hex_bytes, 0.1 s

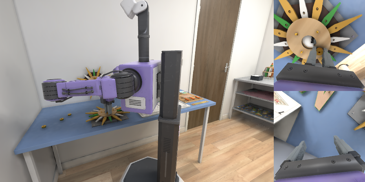R -178 378 1177, 0 100 0, -38 0 -92, 94. L -212 408 837, 0 100 -1, 79 -1 -62, 23. Base. Camera 455, -1 29 96, 100 2 0

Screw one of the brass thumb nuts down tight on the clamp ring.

800800800800800800004800800800800800800D19800800800
